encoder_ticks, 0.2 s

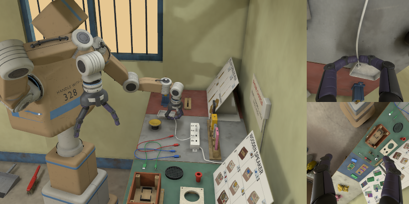R joints 145 31 -115 107 -84 45 107, 342 -259 1251, 0 0 -100, 64 77 0, 126, tips 0 -74 146, 0 74 147. L joints 24 25 18 55 -26 -87 32, 365 558 817, -12 19 -97, -84 -55 0, 0, tips 0 9 131, 0 -7 132. Torso joints 613. Base. Camera 858 -1056 1854, -32 82 -48, 93 36 -1
3695,2404,734,3263,1095,2555,3269,126,0,-74,146,0,74,147,2322,2333,2251,2676,1748,1058,2415,0,0,9,131,0,-7,132,613,0,0,2048

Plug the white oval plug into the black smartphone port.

3695,2404,734,3263,1095,2555,3269,126,0,-74,146,0,74,147,2321,2333,2251,2676,1748,1058,2415,0,0,-8,118,0,18,112,613,0,0,2048
